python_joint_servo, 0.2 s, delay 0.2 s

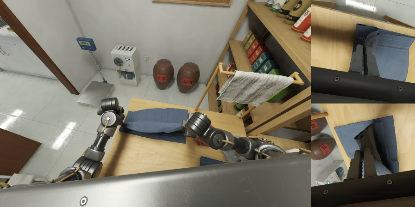R joints 19 35 -62 139 23 -115 151, 373 -214 1012, 38 -14 -92, -87 29 -40, 6. L joints 15 5 -24 97 28 -112 67, 479 191 914, 0 0 -100, 95 -33 0, 5. Torso joints 915. Base. Head -6 54. Camera 123 -7 1601, 58 -6 -81, -10 -100 0
right.servo_j([0.337, 0.608, -1.083, 2.419, 0.403, -2.004, 2.641])
right.gripper.move(0.006)
left.servo_j([0.270, 0.081, -0.410, 1.698, 0.489, -1.959, 1.161])
left.gripper.move(0.005)
torso.move(0.915)
base.move(0.000, 0.000, 0.000)
head.move(-0.098, 0.949)

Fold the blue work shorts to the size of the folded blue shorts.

right.servo_j([0.662, 0.686, -1.630, 2.502, 0.523, -2.011, 2.976])
right.gripper.move(0.005)
left.servo_j([0.239, 0.103, -0.420, 1.755, 0.491, -1.981, 1.174])
left.gripper.move(0.004)
